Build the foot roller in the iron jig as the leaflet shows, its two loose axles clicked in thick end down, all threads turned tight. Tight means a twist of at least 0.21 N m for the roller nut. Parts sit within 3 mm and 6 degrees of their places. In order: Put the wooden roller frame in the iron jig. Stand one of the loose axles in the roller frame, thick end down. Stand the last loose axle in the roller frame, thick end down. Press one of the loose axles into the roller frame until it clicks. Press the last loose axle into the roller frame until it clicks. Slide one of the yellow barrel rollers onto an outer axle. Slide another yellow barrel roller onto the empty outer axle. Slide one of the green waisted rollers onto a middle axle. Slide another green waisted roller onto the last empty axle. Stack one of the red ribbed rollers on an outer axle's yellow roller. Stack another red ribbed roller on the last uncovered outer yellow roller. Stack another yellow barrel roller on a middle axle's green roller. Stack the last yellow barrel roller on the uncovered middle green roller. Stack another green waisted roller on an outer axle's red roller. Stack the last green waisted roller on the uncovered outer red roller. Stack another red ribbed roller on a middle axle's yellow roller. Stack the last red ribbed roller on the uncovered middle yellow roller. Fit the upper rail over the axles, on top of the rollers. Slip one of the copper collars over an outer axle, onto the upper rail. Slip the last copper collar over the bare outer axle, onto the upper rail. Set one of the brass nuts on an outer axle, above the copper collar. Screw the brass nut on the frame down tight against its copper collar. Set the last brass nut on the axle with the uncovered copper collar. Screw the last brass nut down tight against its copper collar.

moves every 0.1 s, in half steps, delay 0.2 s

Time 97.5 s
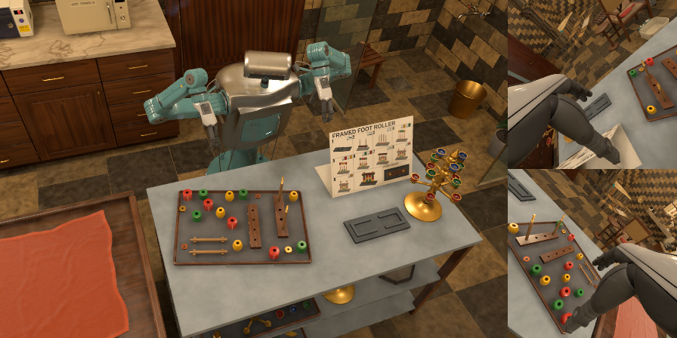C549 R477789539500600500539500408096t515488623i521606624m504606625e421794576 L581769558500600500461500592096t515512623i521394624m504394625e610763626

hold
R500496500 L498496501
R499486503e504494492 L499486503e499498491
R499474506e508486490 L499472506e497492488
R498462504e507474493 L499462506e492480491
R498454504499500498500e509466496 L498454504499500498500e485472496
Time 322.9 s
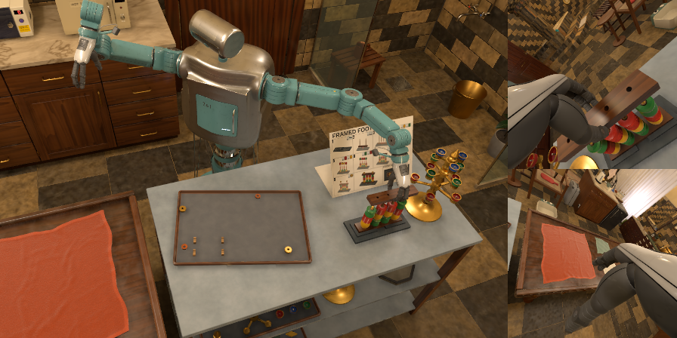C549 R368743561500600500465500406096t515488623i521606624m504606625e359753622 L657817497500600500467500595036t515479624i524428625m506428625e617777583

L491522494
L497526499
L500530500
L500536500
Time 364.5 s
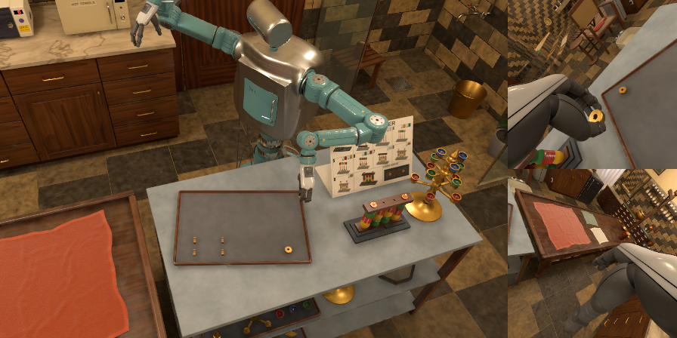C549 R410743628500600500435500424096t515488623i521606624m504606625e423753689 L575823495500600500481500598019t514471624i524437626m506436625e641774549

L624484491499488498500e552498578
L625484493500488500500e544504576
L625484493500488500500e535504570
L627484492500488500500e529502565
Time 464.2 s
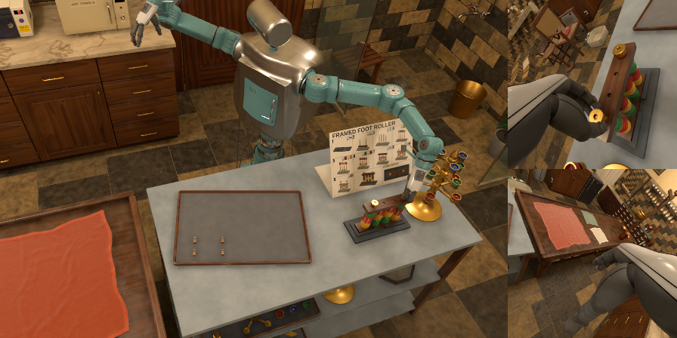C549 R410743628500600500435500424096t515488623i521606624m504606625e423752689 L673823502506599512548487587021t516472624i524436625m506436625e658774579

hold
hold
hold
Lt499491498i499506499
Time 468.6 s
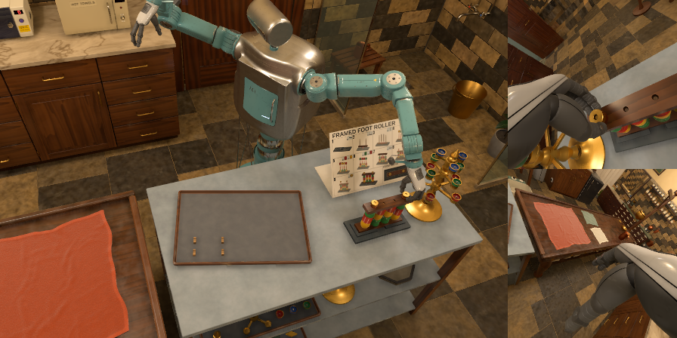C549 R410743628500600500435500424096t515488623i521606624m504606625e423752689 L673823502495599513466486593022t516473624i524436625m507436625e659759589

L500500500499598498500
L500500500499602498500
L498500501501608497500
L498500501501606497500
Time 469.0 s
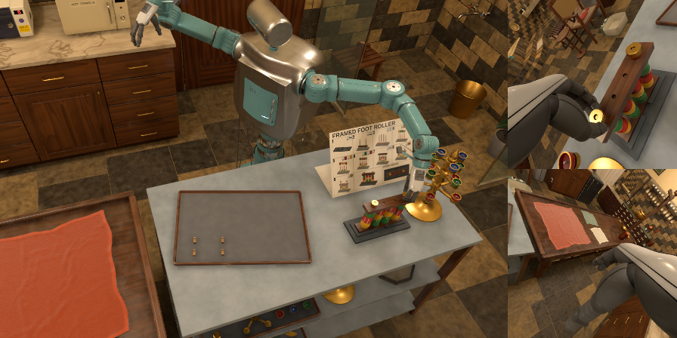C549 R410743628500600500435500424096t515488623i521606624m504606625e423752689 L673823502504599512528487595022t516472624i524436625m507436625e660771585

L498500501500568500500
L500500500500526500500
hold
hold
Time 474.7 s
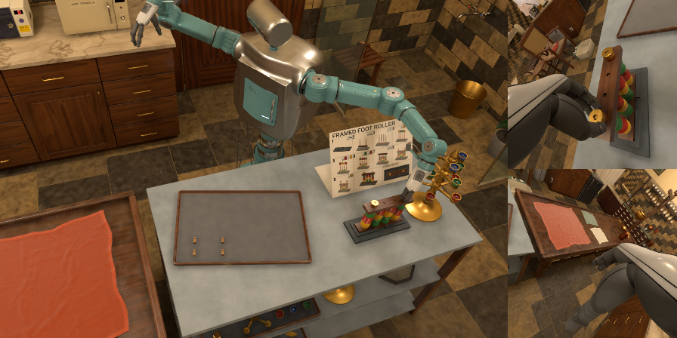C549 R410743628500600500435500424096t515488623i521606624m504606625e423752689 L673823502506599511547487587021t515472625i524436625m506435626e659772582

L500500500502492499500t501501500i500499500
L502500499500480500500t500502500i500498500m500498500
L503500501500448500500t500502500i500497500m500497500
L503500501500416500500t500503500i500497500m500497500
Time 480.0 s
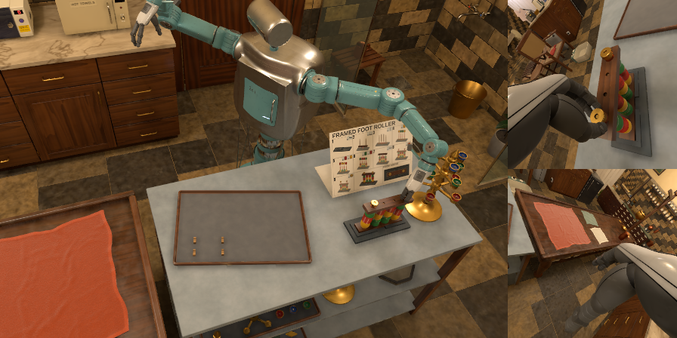C549 R410743628500600500435500424096t515488623i521606624m504606625e423752689 L673823501507599510552488585022t516473624i524435626m506437625e658772580

Lt499496499i499503499m500501500
Lt500499500i500501500m499500500
L500500500502496499500t500501500i500499500
L501500502500490500500t500501500i500498500m500498500
L501500502498472501500t500502500i500497500m500498500
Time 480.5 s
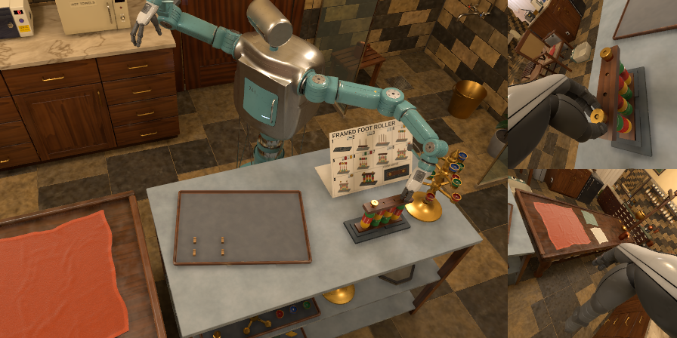C549 R410743628500600500435500424096t515488623i521606624m504606625e423752689 L673823501507599511551487585023t516474624i524435626m506436625e658772580

L503500501498438501500t500502500i500497500m500497500
L503500501497412502500
L501498502494408502500i500498500m500497500
L501498502493412500500t500499500m501497500e495440525
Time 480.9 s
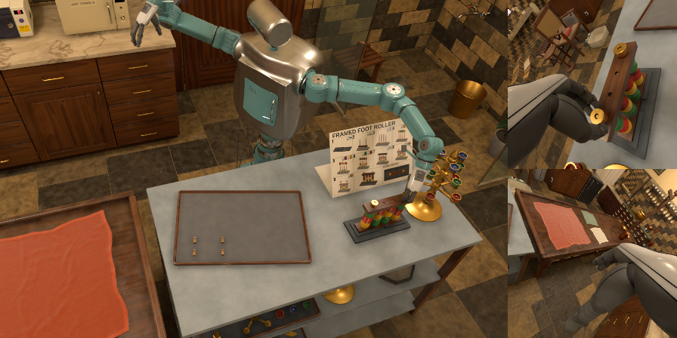C549 R410743628500600500435500424096t515488623i521606624m504606625e423752689 L674823502502599512513488598028t516476624i524431626m506434625e660767588

L501500502496414501500t499499500
L500500500496414501500
L498500501494414499500e487464480
L498500501496408498500
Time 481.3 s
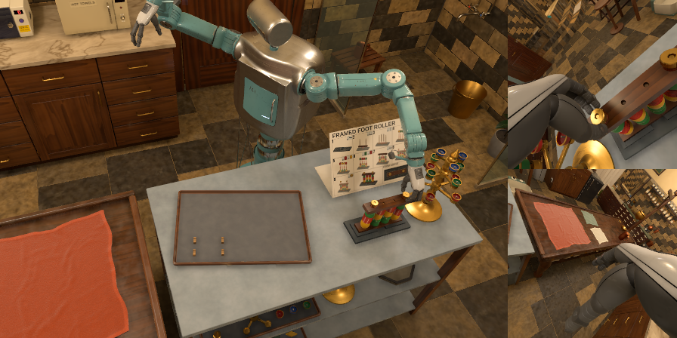C549 R410743628500600500435500424096t515488623i521606624m504606625e423752689 L674823502496600507451492587030t515475624i524430626m507431625e657753589

L500500500495396496500
L500500500497388495500e483504432
L500500500497384495500
L500500500498382494500
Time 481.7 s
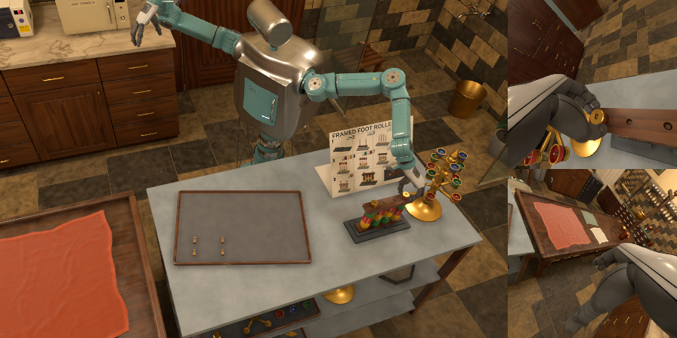C549 R410743628500600500435500424096t515488623i521606624m504606625e423752689 L673823502496600501405496532030t515475624i524430626m507431625e654751579

L500500500501382494500
L497502499502408496500
L496504501502454499500t501500500
hold
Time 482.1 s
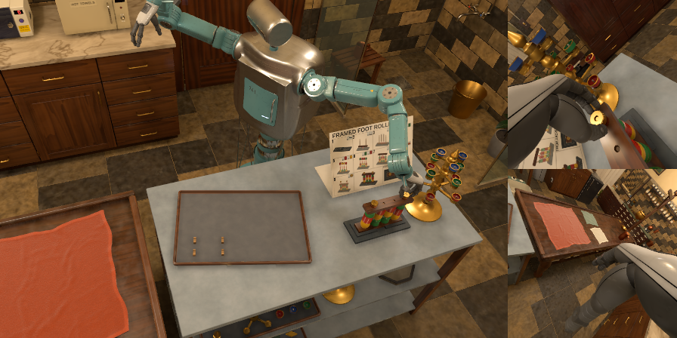C549 R410743628500600500435500424096t515488623i521606624m504606625e423752689 L674823502500600499411499454030t515476624i524430626m507431625e649759562

L501498502
hold
Lt500495500i499506500m500505500
hold
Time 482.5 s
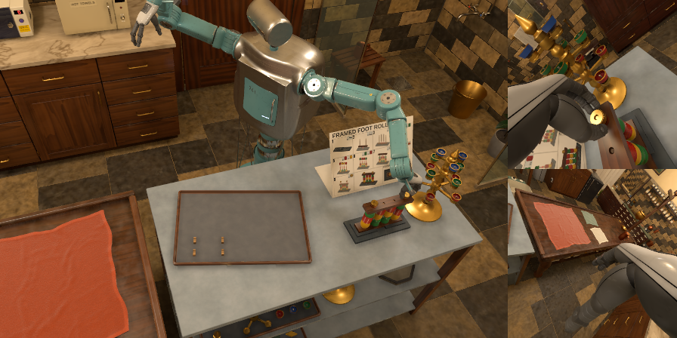C549 R410743628500600500435500424096t515488623i521606624m504606625e423752689 L673823502500600499414499450030t515476624i524430626m507431625e648760561

Li500507500m500505500
Lt500501500i500507500m500506500
Lt500495499i500503499m500503499
Lt501484495i499507497m499506497
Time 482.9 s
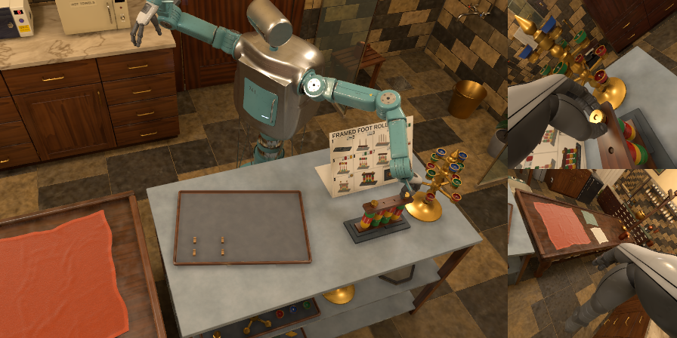C549 R410743628500600500435500424096t515488623i521606624m504606625e423752689 L673823502500600499414499450023t516474625i524436626m507435626e648760561

Lt502473491i498510496m499509495
Lt502472490i498512496m499511495
Lm500512495
L501500502i498513496
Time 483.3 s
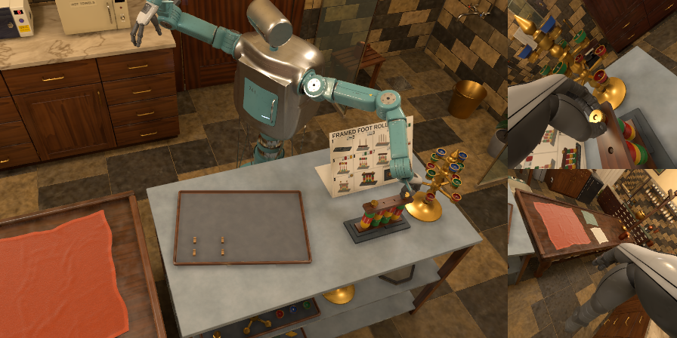C549 R410743628500600500435500424096t515488623i521606624m504606625e423752689 L673823502500600499414499450019t515471624i524437625m506436625e648760561

L499500503500508500500
L499500503500522500500
L501500502500534500500
L500500500500538500500
L500500500500538500500
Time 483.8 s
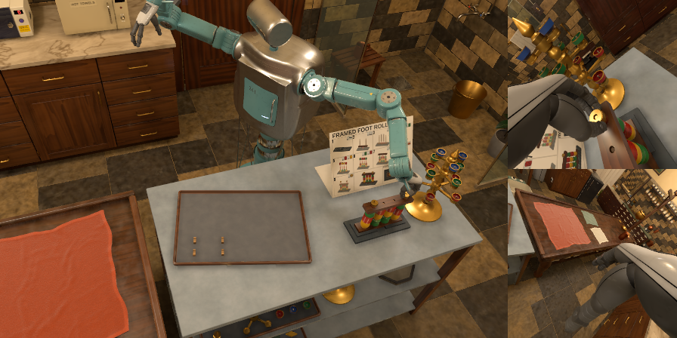C549 R410743628500600500435500424096t515488623i521606624m504606625e423752689 L673823502500600499409500459019t517471624i525437625m507437625e650758564

L500500500500538500500
L500500500500538500500
L500500500500538500500
L500500500500536500500t497475491i497513495
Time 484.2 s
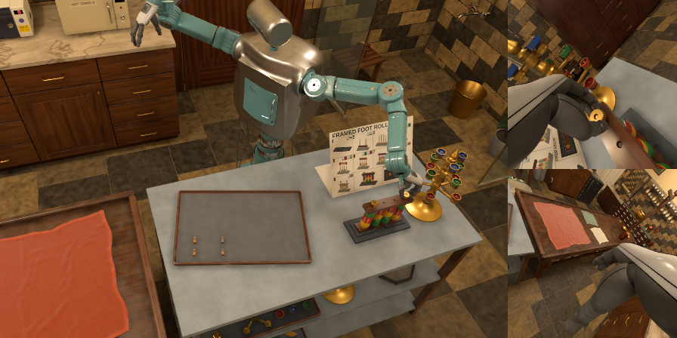C549 R410743628500600500435500424096t515488623i521606624m504606625e423752689 L673823502500600499401500486019t519471624i525437626m507437625e651754570

L502500499500534500500
L502500499500534500500
L500500500500534500500e510496529
L500500500500526500500t495475491m500510496
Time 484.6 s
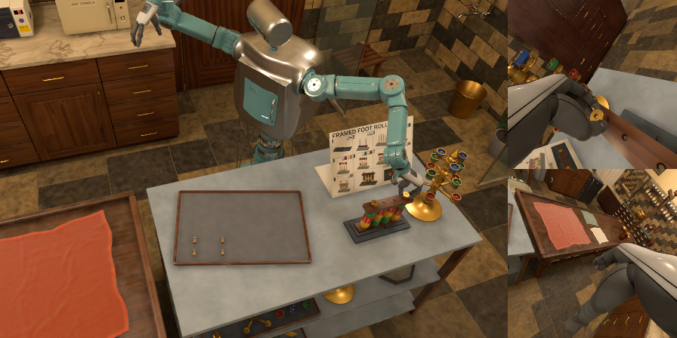C549 R410743628500600500435500424096t515488623i521606624m504606625e423752689 L673823502500600499401500512019t520471624i524437625m506438625e653751575

L500500500500514500500
Lt493475491
hold
hold
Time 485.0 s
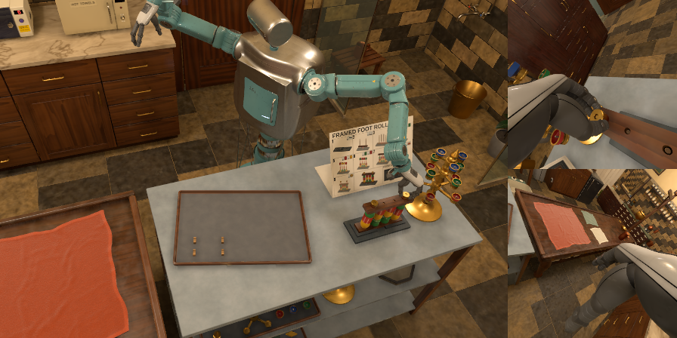C549 R410743628500600500435500424096t515488623i521606624m504606625e423752689 L673823502500600500404500527019t521471624i523437625m506438625e654751578

Lt496487496i499507498m500505498
Lt501500500i500500501m500501500
Lt500501500i500499500m500499500
Lt500502500i500498500m500499500
Li500498499m500498499
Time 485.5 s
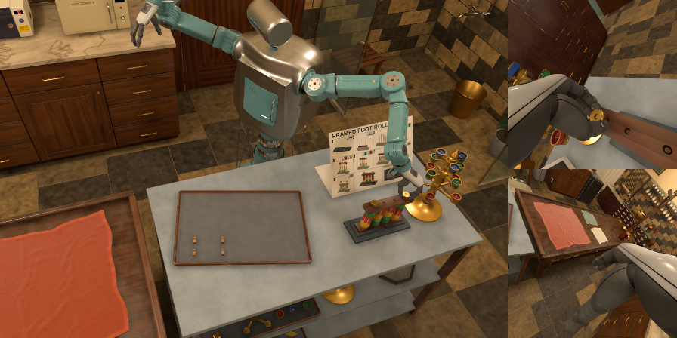C549 R410743628500600500435500424096t515488623i521606624m504606625e423752689 L673823502500600500404500527023t521473624i524435626m506436625e654751578

Lt499502500i500497500m500497500
Lt499503500i500497500m500496500
hold
Lt497501500i500498500
L500500500500498500500t496500500m500499500
L500500500500494500500t496500500m500499500
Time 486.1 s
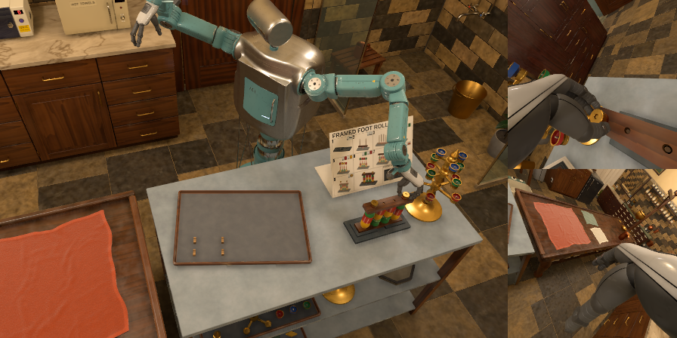C549 R410743628500600500435500424096t515488623i521606624m504606625e423752689 L673823502500600500404500527030t520476624i524431626m506432625e654751578

L500500500500488500500
L500500500498466501500t498500500
L502500499498430501500
L499500498500406500500
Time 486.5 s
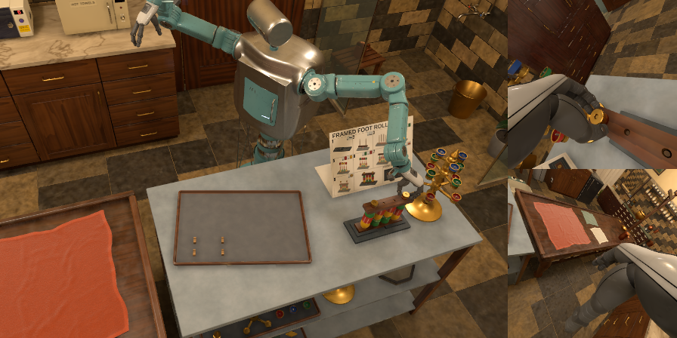C549 R410743628500600500435500424096t515488623i521606624m504606625e423752689 L673823502500600499401500515031t516476624i524431626m506431625e653751576

L499502498503398501500
L498502501503420501500
L499502503500460500500
hold
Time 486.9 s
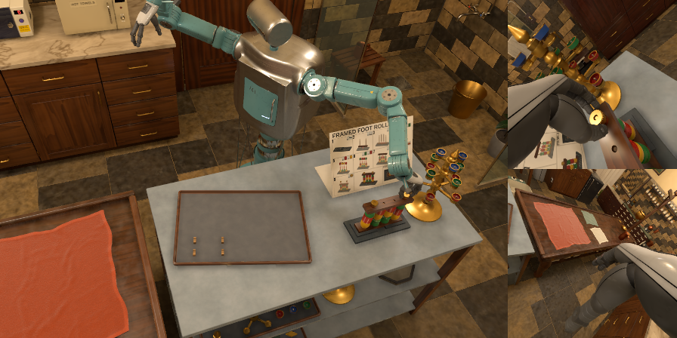C549 R410743628500600500435500424096t515488623i521606624m504606625e423752689 L673823502499600499413499450031t515476624i524431626m506431625e648760561

hold
hold
L499500498t500495500i500506500m500505500
hold
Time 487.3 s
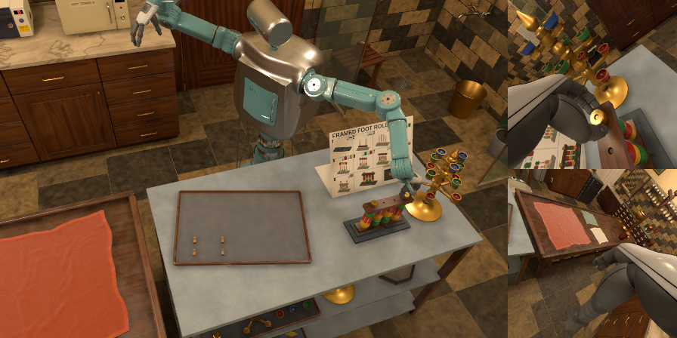C549 R410743628500600500435500424096t515488623i521606624m504606625e423752689 L673823502500600499416499446031t515476624i524431626m506431625e648761560

Li500506500m500505500
Lt500501500i500506500m500505500
Lt500495499i500504499m500502499
Lt501483495i499509497m500507497
Lt503471490i498513495m499511495
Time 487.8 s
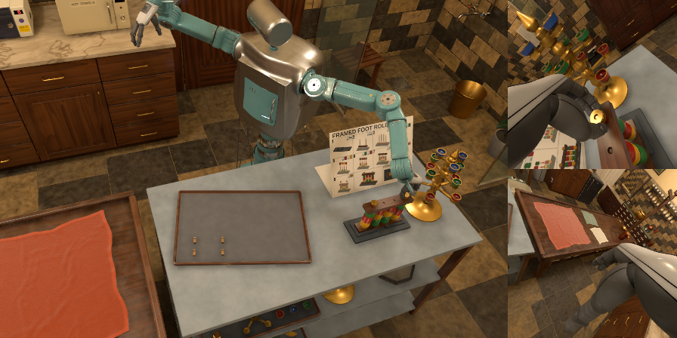C549 R410743628500600500435500424096t515488623i521606624m504606625e423752689 L673823502500600499416499446022t515473624i524437626m507436625e648761560

Lt503469488i497515494m499513494
Lt503469488i497516494m499514494
hold
L500500500500508500500
L500500500500524500500
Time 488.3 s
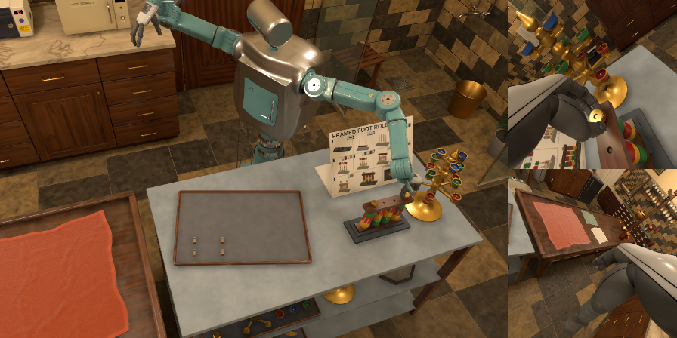C549 R410743628500600500435500424096t515488623i521606624m504606625e423752689 L673823502500600499415499447019t515471624i524437625m506437625e648761560

L500500500500534500500
L500500500500538500500
L500500500500536500500
L500500500500534500500
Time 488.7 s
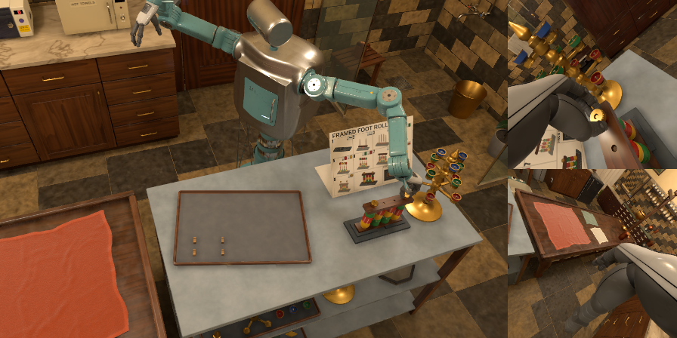C549 R410743628500600500435500424096t515488623i521606624m504606625e423752689 L673823502500600499406500466019t519471624i524437626m506439624e650757565

L500500500500532500500t497470488i497518494m500511495
L500500500500526500500
L499500498500520500500t493471488
L499500498500516500500
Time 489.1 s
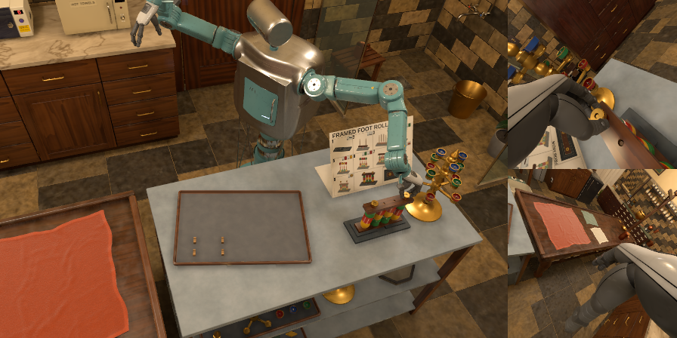C549 R410743628500600500435500424096t515488623i521606624m504606625e423752689 L673823502500600499401500487018t523470624i523436626m506439624e651754570

L499500498500514500500
L500500500500512500500t491472489i498519493m500510496
L500500500500510500500
Lt489472488
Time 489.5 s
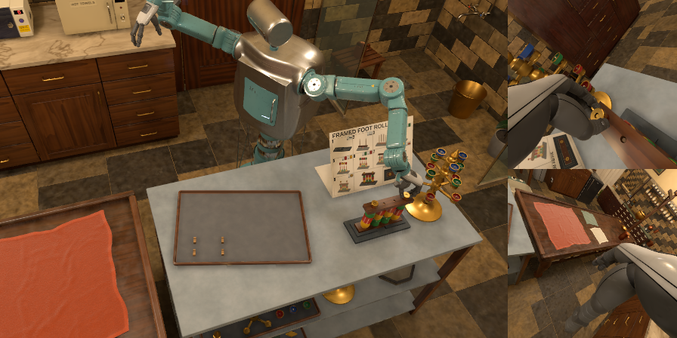C549 R410743628500600500435500424096t515488623i521606624m504606625e423752689 L673823502500600499400500497018t523470624i523435626m506439624e652752572

hold
hold
Lt495485496i499509498m500505498
Lt501500500i499500500m500501500
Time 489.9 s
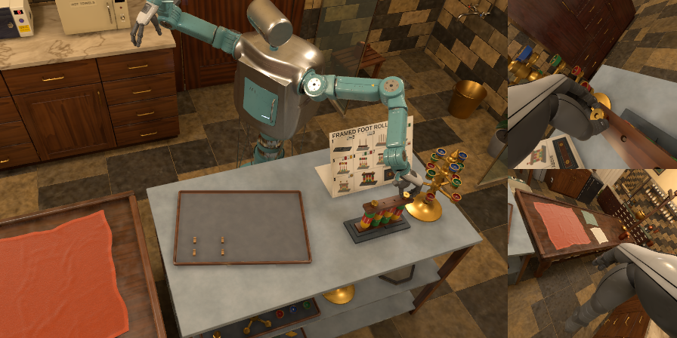C549 R410743628500600500435500424096t515488623i521606624m504606625e423752689 L673823502500600499400500499018t521470624i524436626m505439625e652752572

Lt501501500i500499500m500499500
Lt500501500i500498500m500498500
Lt499502500i500498500m500498500
Lt499502500i500497500m500498500
Lt496504500i500497500m501494500
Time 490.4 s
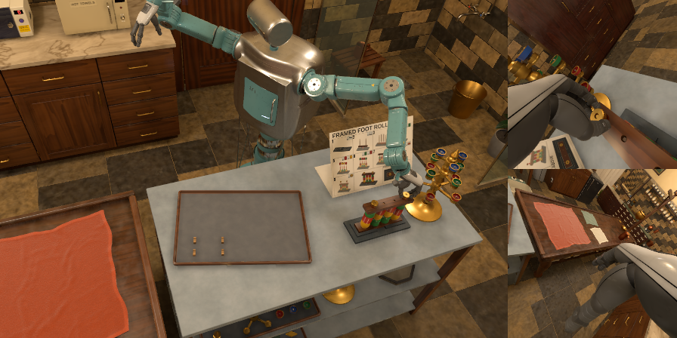C549 R410743628500600500435500424096t515488623i521606624m504606625e423752689 L673823502500600499400500499024t523473624i524433626m505436625e652752572

Lt495503500i500498499m501493500
Lt494502500m502494500
Lm501498500
hold
L500500500500498500500m500501500
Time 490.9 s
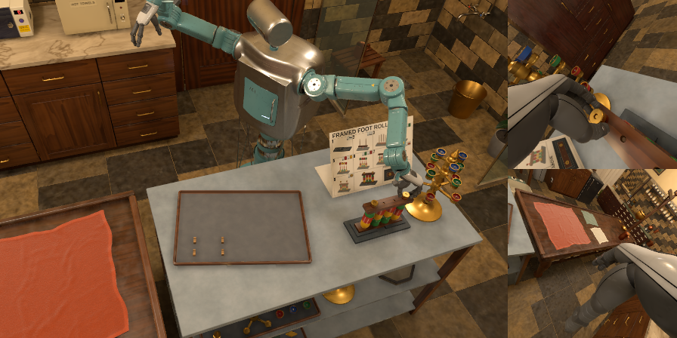C549 R410743628500600500435500424096t515488623i521606624m504606625e423752689 L673823502500600499400500499031t517476624i524431625m506429625e652752572

L500500500500494500500t499500500
L500500500500488500500
L502500499500464500500
L501500497500426500500
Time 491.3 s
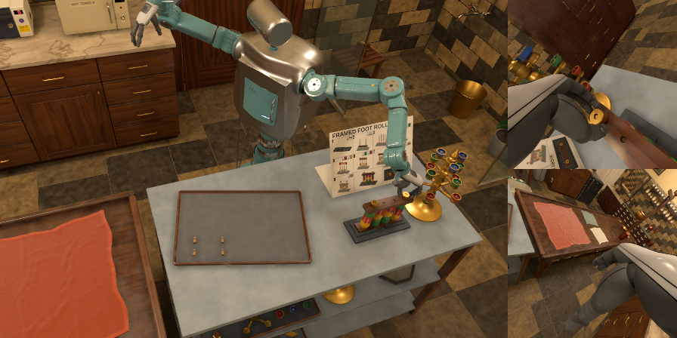C549 R410743628500600500435500424096t515488623i521606624m504606625e423752689 L673823502500600499400500496031t516476624i524431625m506430625e652753571

L499500498501422502500
L497502502501458502500
L499500503
hold
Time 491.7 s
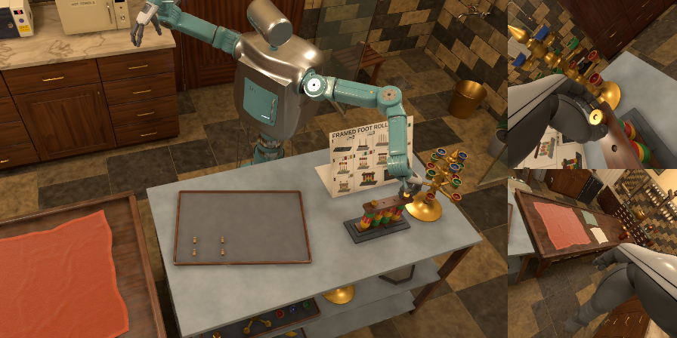C549 R410743628500600500435500424096t515488623i521606624m504606625e423752689 L673823502499600499411499454031t515476624i524431625m506430625e649759562

hold
Lt500496500i500504500m500505500
hold
Lt500496500i500504500m500505500
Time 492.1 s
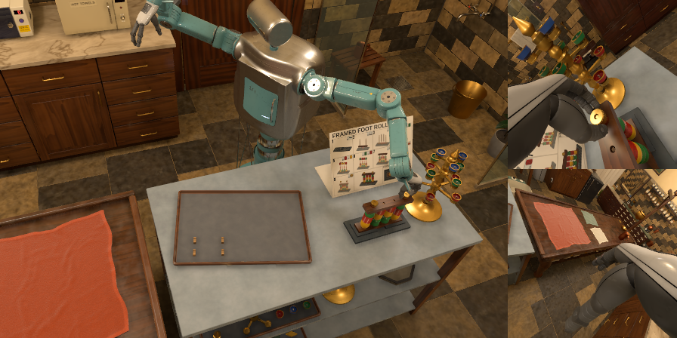C549 R410743628500600500435500424096t515488623i521606624m504606625e423752689 L673823502500600499412499453031t515476624i524431625m506430625e649759562

Lt500499500i500504500m500505500
Lt500501500i500505500m500501500
Lt500495499i500502500m500502499
Lt501482495i499506498m499507497
Lt502472491i498511496m499512495
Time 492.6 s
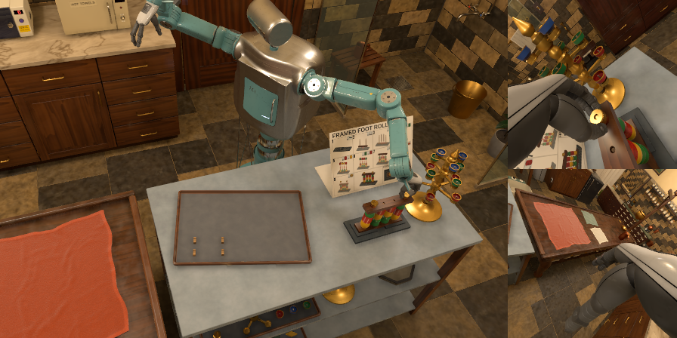C549 R410743628500600500435500424096t515488623i521606624m504606625e423752689 L673823502500600499412499453023t515474624i524436626m507436625e649759562

Lt502479493i498509497m499510496
L503500501t502479494i498511497m500511496
L503500501500508500500t502479493
L503500501499522498500t503478493
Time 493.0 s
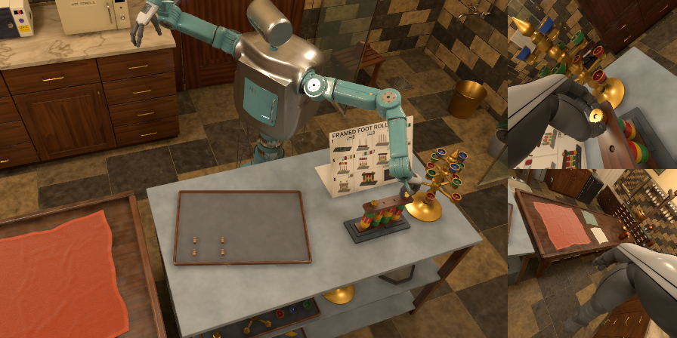C549 R410743628500600500435500424096t515488623i521606624m504606625e423752689 L673824502500600499412499453020t515471624i524436625m506437625e649759562

L502500499499532498500t503474491i498512496m500512495e512488528
L502500499500536500500t502471489i498514495m500513494
L502500499500536500500t500470488
L500500500500532500500i498515494
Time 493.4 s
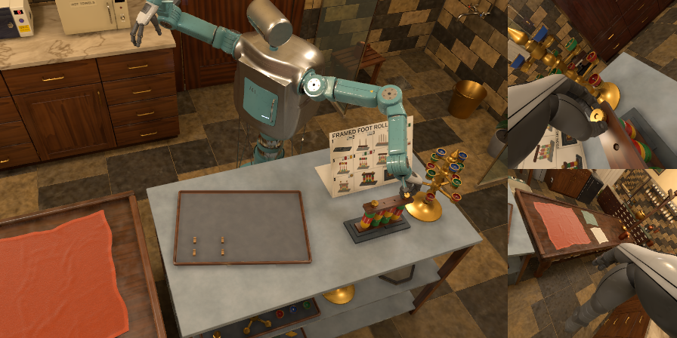C549 R410743628500600500435500424096t515488623i521606624m504606625e423752689 L673823502500600499403500475019t520471624i523436625m506439625e650757566

L500500500500528500500t497470488m499511495
L500500500500524500500t495471488
L500500500500518500500
L502500499500514500500t492472488i499517494
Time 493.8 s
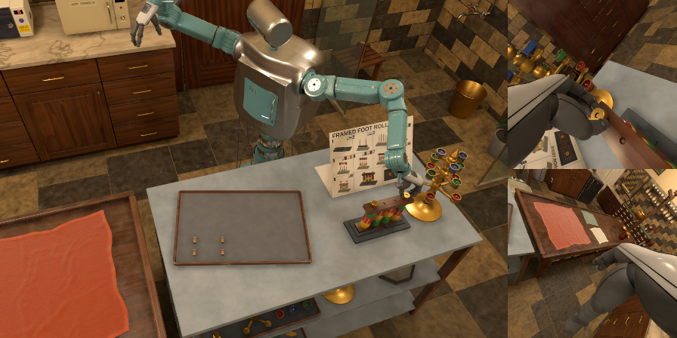C549 R410743628500600500435500424096t515488623i521606624m504606625e423752689 L673823502500600499400500492018t523470624i523435625m506439624e652754571

L502500499500510500500
L500500500500508500500t490472489
hold
hold
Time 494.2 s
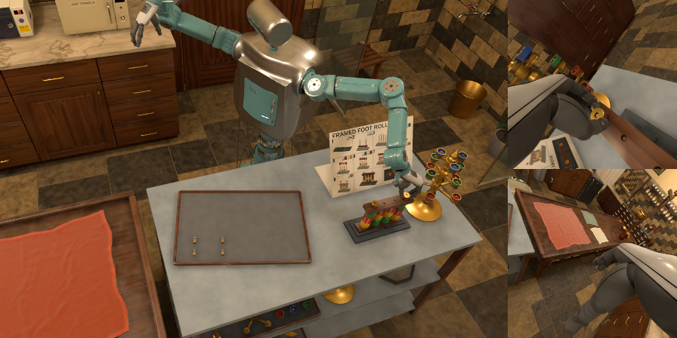C549 R410743628500600500435500424096t515488623i521606624m504606625e423752689 L673824502500600499400500500017t523470624i524435625m505440624e652753572

Lt489472489i497516495
hold
Lt488472489
hold
Lt487472488
Lt495486496i499508498m501505498
Lt501500500i500499500m500501500
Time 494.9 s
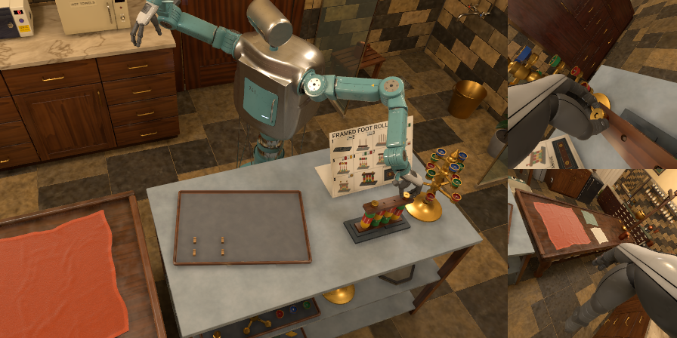C549 R410743628500600500435500424096t515488623i521606624m504606625e423752689 L673823502500600499400500500018t522470624i524435625m505439624e652753572

Lt501501500m500499500
Lt500501500i500498500m500499500
L500500500500502500500t499501500i500498500m500498500
Lt499502500i500497500m500497500
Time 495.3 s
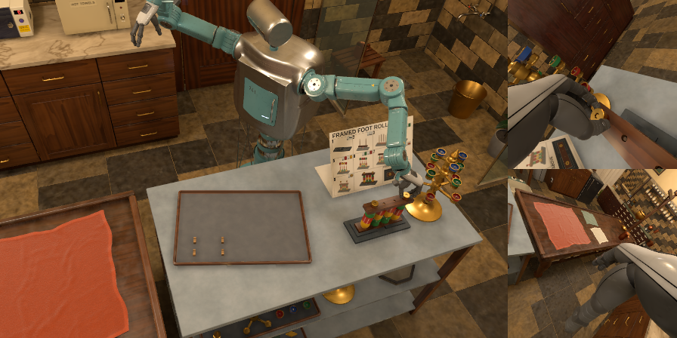C549 R410743628500600500435500424096t515488623i521606624m504606625e423752689 L673823502500600499400500500021t523472624i524434626m505438625e652753572

Lt496508500i500492500m500489500
Lt494515500i500487500m501481500
Lt494512500i500490500m501485500
Lt496507500m501493500
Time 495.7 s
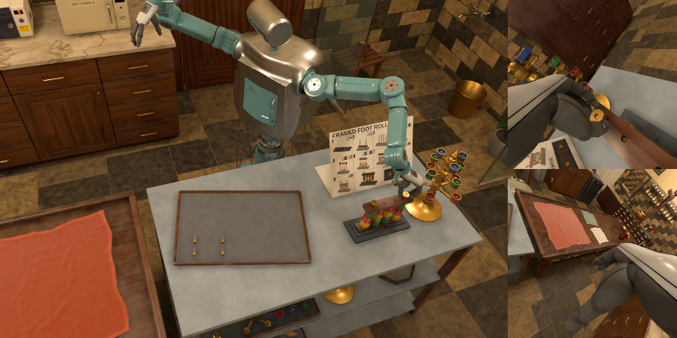C549 R410743628500600500435500424096t515488623i521606624m504606625e423752689 L673823502500600499400500501032t521477624i524428626m505431625e652753573

hold
Lt499500500
hold
hold
L500490500
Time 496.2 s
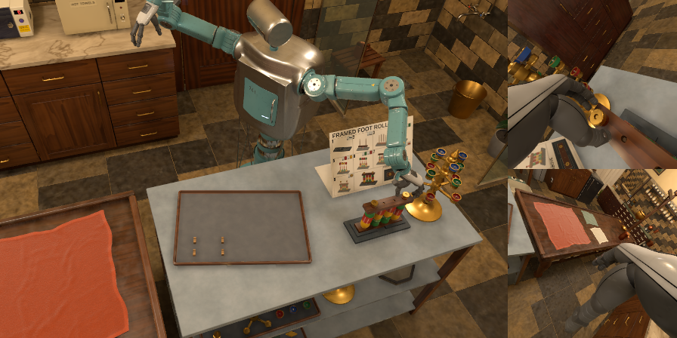C549 R410743628500600500435500424096t515488623i521606624m504606625e423752689 L673823502500600499400500501051t516486625i524420626m506420625e652753573

L500474500
L496450508
L483426521
L465418538
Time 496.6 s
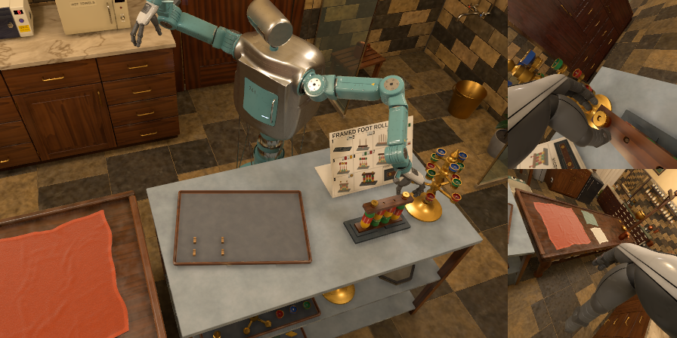C549 R410743628500600500435500424096t515488623i521606624m504606625e423752689 L673816503500600499400500501051t516486625i524420626m506421625e652751574

L452426554
L453444553
L466462539
L480480523
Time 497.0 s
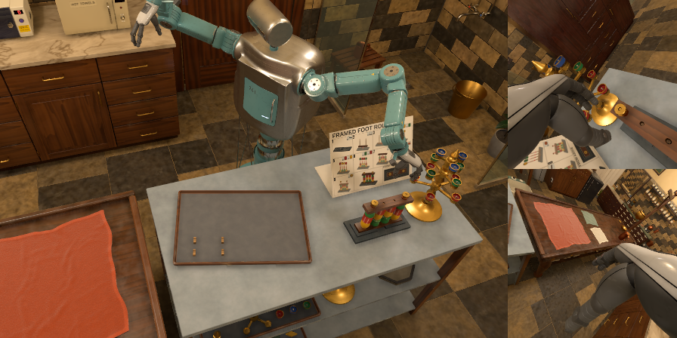C549 R410743628500600500435500424096t515488623i521606624m504606625e423752689 L664802512501600499400501501051t516486625i524420626m506421625e652743585

hold
hold
hold
hold
